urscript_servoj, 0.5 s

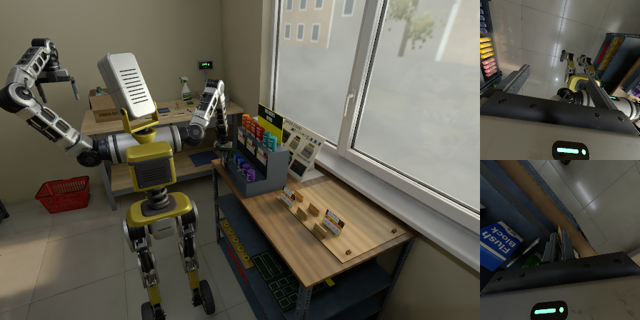R joints -39 146 -31 113 -9 21 174, 284 -455 97, -7 3 -100, 49 87 0, 8. L joints 8 146 26 85 -29 116 -159, 271 299 584, 0 0 -100, 0 -100 0, 110. Torso joints 465. Base. Camera -1066 53 874, 80 -37 -48, -42 -91 0
servoj([-0.6888, 2.5521, -0.5461, 1.9730, -0.1629, 0.3691, 3.0320]) # right
rq_move(236) # right
servoj([0.1394, 2.5535, 0.4607, 1.4896, -0.4984, 2.0199, -2.7740]) # left
rq_move(0) # left
set_torso([0.465])
set_base([0.000, 0.000, 0.0000])

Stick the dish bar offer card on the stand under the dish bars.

servoj([-0.6387, 2.5567, -0.5694, 1.9797, -0.1605, 0.4094, 3.0173]) # right
rq_move(234) # right
servoj([0.1381, 2.5547, 0.4612, 1.4890, -0.4977, 2.0194, -2.7737]) # left
set_base([0.000, 0.000, -0.0002])
